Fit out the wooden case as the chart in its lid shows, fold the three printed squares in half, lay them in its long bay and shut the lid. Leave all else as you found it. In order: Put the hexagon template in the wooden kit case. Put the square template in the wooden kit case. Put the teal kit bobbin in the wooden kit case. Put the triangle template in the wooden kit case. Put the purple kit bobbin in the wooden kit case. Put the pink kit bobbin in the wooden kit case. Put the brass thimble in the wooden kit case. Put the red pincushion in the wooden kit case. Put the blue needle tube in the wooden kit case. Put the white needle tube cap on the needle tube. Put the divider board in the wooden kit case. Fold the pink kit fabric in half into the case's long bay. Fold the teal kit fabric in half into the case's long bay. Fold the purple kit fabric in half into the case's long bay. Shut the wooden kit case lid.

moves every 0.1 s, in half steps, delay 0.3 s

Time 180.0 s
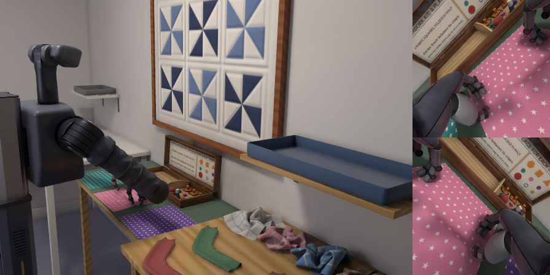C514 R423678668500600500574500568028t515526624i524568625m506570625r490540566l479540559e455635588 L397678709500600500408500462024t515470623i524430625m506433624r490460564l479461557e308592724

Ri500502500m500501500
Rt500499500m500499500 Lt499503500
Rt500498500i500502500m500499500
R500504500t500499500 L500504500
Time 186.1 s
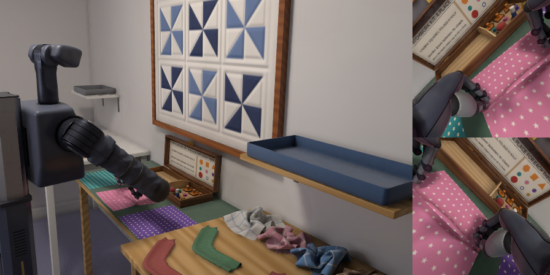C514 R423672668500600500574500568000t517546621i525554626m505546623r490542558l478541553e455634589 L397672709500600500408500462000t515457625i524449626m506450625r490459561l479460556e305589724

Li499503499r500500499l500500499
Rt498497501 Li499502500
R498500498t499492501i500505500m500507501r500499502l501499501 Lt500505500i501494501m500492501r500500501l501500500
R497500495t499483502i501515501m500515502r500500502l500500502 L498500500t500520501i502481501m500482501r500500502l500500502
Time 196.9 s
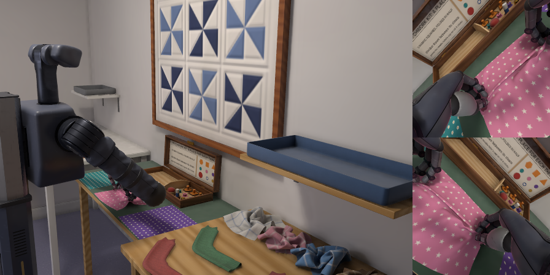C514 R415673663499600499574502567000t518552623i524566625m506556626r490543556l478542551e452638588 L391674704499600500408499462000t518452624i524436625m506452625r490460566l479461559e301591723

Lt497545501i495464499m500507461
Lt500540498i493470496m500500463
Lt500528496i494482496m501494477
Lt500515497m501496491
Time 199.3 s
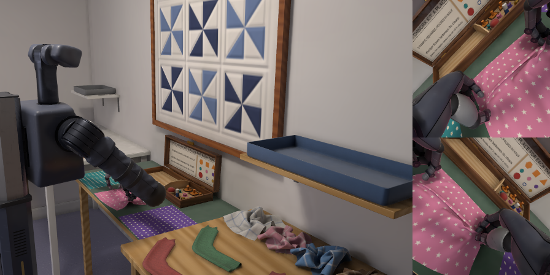C514 R415673663499600499574502567000t518552623i524566625m506556626r490543556l478542551e452638588 L391674704500600500408500462016t515475624i515433625m506457573r490460566l479461560e301591723

L502500500i499495501l500500501
L502502500r500500501
L500504500
L500506500
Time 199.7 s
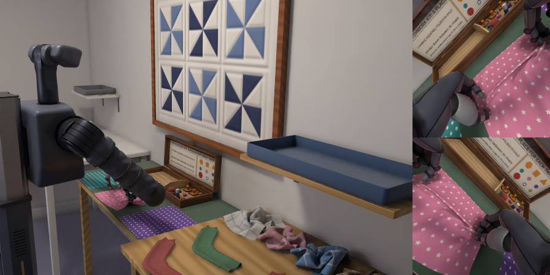C514 R415673663499600499574502567000t518552623i524566625m506556626r490543556l478542551e452638588 L391675704500600500408500462014t515474624i515433625m506457574r490460566l479461560e301591723

L500506500
L500504500
L500504500
L500504500
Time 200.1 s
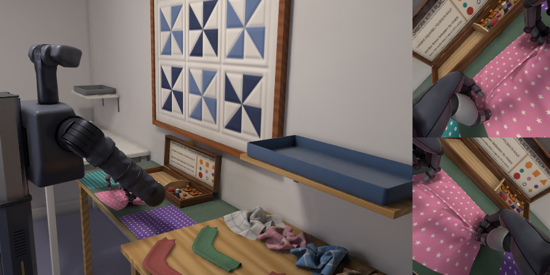C514 R415673663499600499574502567000t518552623i524566625m506556626r490543556l478542551e452638588 L391676704500600500408500462016t515475625i515432625m506457574r490460566l479461560e301592723

L500504500
hold
hold
hold
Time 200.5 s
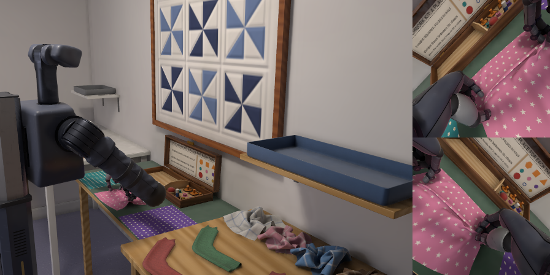C514 R415673663499600499574502567000t518552623i524566625m506556626r490543556l478542551e452638588 L391677704500600500408500462016t515475625i515432625m506457574r490460566l479461560e302592723

hold
L500502500
hold
hold
L500502498
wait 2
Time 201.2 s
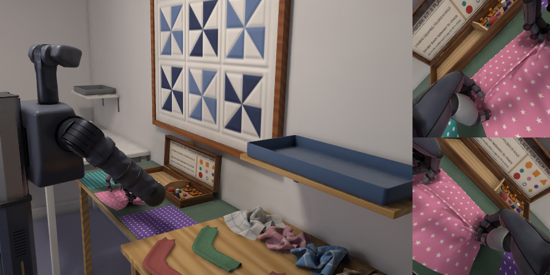C514 R415673663499600499574502567000t518552623i524566625m506556626r490543556l478542551e452638588 L391677704500600500408500462016t515475625i515432625m506457574r490460566l479461560e302592723

hold
L498502500t500493500i500505500
hold
Lt500493500i500506500
Lt500494500i501506500
Lt500495500i501507500
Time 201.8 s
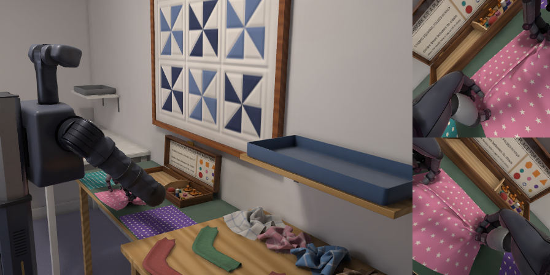C514 R415673663499600499574502567000t518552623i524566625m506556626r490543556l478542551e452638588 L391677704500600500408500462014t515474625i515433626m506457574r490460566l479461560e302593723

L500504500t500494500i501507500
Lt500494499i501508499
L498504500t500494499i501508499
Lt500495500i501508499
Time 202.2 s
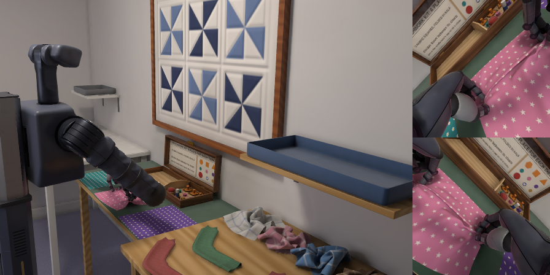C514 R415673663499600499574502567000t518552623i524566625m506556626r490543556l478542551e452638588 L391677704500600500408500462003t515465625i516438626m506457574r490460566l479461560e302593723

L498502500i501506499
Lt500495500i501507498
Li501506498
Lt500496498r500500499
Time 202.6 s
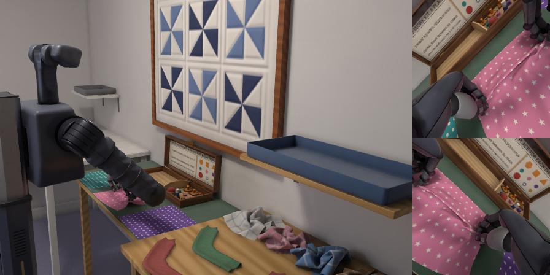C514 R415673663499600499574502567000t518552623i524566625m506556626r490543556l478542551e452638588 L391677704500600500408500462000t515459624i516445626m506457574r490460566l479461560e302593723

Lt501491496i502512496m500500498r500500497l500500498
Lt501485494i502517494m500500497l501500497
Lt501485494i502517493m500500497r500500497
L500502500m500500497r500500497l501499497
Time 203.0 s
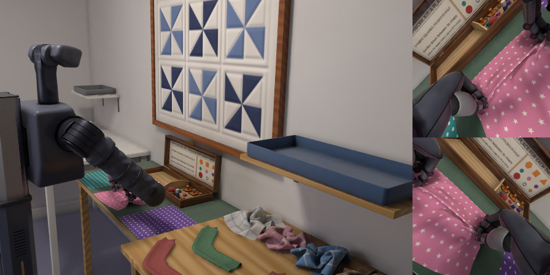C514 R415673663499600499574502567000t518552623i524566625m506556626r490543556l478542551e452638588 L391677704500600500408500462000t515457625i517447626m506457574r490460566l479461560e302593723

Lm500500497r500500497
Lm500500497r500500497l500500498
Lm500500497r500500497l500500498
Lm500500497l500500498
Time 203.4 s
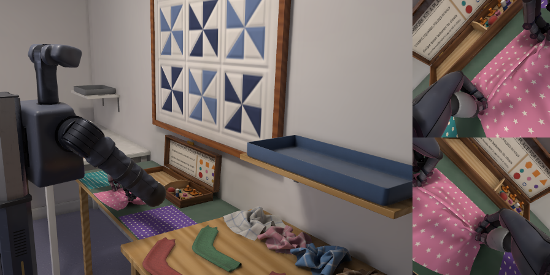C514 R415673663499600499574502567000t518552623i524566625m506556626r490543556l478542551e452638588 L391677704500600500408500462000t515457625i516448626m506456571r490460562l479460556e302593723

Lm500500497r500499498l500499498
Lm500500497r500499498l500499498
Lm500499498
Lm500499498r499499499l500499499
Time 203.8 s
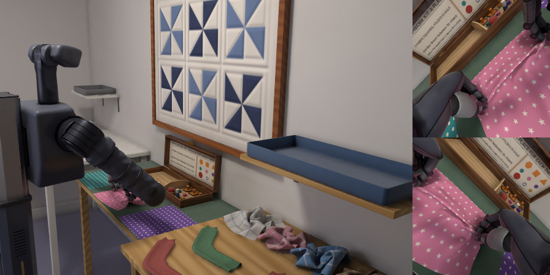C514 R415673663499600499574502567000t518552623i524566625m506556626r490543556l478542551e452638588 L391677704500600500408500462000t514457624i517448626m506456567r490460559l479460553e302593723

hold
Lr500498499
R500498500t499515493 Lt502483493i503518493
R500496500t499514493 L498500500
R500492500 L498498498t502482493i503519492
R500490500t499514494 L500494498
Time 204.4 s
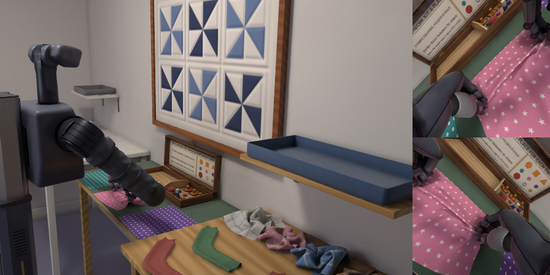C514 R415673663499600499574502567000t518552623i524566625m506556626r490543556l478542551e452638588 L391677704500600500408500462000t514457624i517448626m506455563r490458556l478458551e302593723

R500486500t499514494 L502492500
R500484500 L502490500
R500482500i499495498 L500490500
R500482500t499513494 L500488500
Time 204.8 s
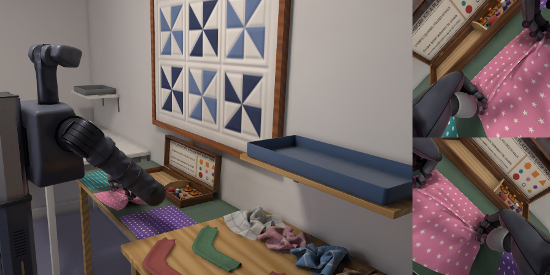C514 R415672663499600499574502567000t518552623i524565625m506556626r490543556l478542551e452638589 L391677704500600500408500462000t514458625i517449625m506455563r490457556l478458551e301593723

R500482500 L500488500
R500482500i499495499m499490495 L500488500t503487495i502513495m500500501
R500482500 L500486500r499500501l500501501
R500482500 L500486500t502489496i501511496m500499500r499500500l501500500
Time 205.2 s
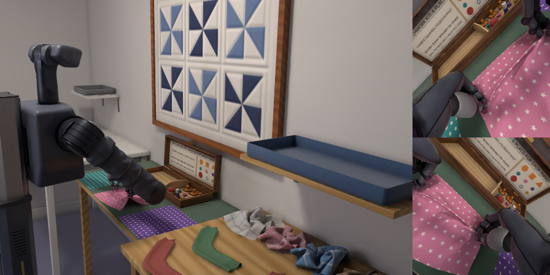C514 R415668663499600499574502567000t519552623i524566625m506556626r490543556l478542551e452637590 L391675704500600500408500462000t514458625i517449625m506455563r490457556l478458551e301592723

R500486500 L500490500t501495498i500504498l500500499
R500492500 Lt500496498i500503499m500501502r500501502l501501501
L500498500t501497499i501501500m500502505r500501504l501501503
Lt500498499i500499500m500501507r500502506l501502505
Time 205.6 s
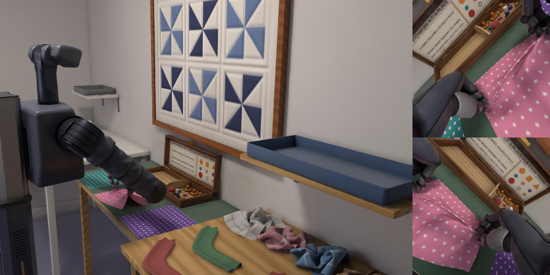C514 R415664663499600499574502567000t518553623i524566625m505555625r490543556l478542551e452636591 L391672704500600500408500462000t514458625i517449626m506455563r490457557l478459552e300590723

Lt501494498i501503499m500500505l500501504
Lm500500502r500500502l500500502
Lt501496499i500500499
Lt501497499m500500501r500500501l501500501
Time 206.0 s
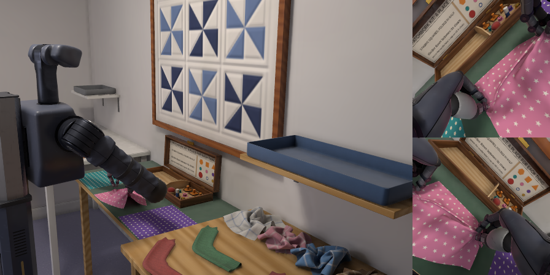C514 R415663664499600499574502567000t519553623i524566625m505555625r490543556l478542551e452636592 L391671704500600500408500462000t514460625i517448626m506456568r490459560l479460554e300590723

Li500499500m500500502
Lt500497499m500500502r500501502l500501502
Lm500500502
Ll500500501
Lr500500501
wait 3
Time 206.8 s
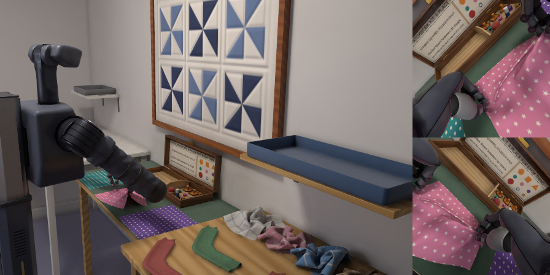C514 R415663664499600499574502567000t519553623i524566625m505555625r490543556l478542551e452636592 L391671704500600500408500462000t514461625i518450625m506456573r490460565l479461559e300590723

Li500498500
hold
hold
hold
Lt500497499
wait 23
L503500496498500500500t500499499i499496501
L505500493496500497500t500507500i498488502
L505500493496500497500t500515500i498481502m500500501r500500501l500500501
L505500493496500497500t500516500i498481500
L508500491496500499500t501510500m500500501
L508500491496502499500
